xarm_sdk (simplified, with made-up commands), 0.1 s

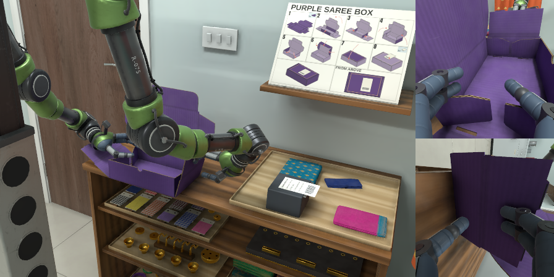R 473 -236 93, 5 93 -37, -15 38 91, 43, tips 0 -31 146, 12 29 147, -12 30 147. L 491 61 79, 32 -92 -21, -94 -29 -16, 57, tips 0 36 145, 12 -37 146, -12 -40 146. Base. Camera -563 -772 715, 82 41 -41, 46 -89 3
right.set_servo_cartesian([472.6, -235.6, 92.7, 112.1, 9.1, -179.7])
right.set_gripper_position(289)
right.move_thumb(0.0, -30.6, 145.7)
right.move_index(11.5, 29.3, 146.7)
right.move_middle(-11.5, 29.6, 146.7)
left.set_servo_cartesian([491.2, 61.4, 78.8, -142.3, -74.6, -109.7])
left.set_gripper_position(384)
left.move_thumb(0.0, 36.0, 145.1)
left.move_index(11.5, -36.6, 146.1)
left.move_middle(-11.5, -39.6, 146.4)
base.move(0.0, 0.0, 0.0)

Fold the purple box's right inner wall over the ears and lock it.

right.set_servo_cartesian([482.0, -191.9, 94.0, 112.0, 9.2, -179.6])
right.set_gripper_position(365)
right.move_thumb(0.0, -37.6, 145.7)
right.move_index(11.5, 36.3, 146.7)
right.move_middle(-11.5, 40.6, 146.7)
left.set_servo_cartesian([487.3, 60.7, 73.9, -143.8, -75.1, -108.4])
left.set_gripper_position(388)
left.move_thumb(0.0, 38.1, 145.2)
left.move_index(11.5, -36.4, 146.1)
left.move_middle(-11.5, -37.7, 147.1)
base.move(0.0, -0.1, 0.0)
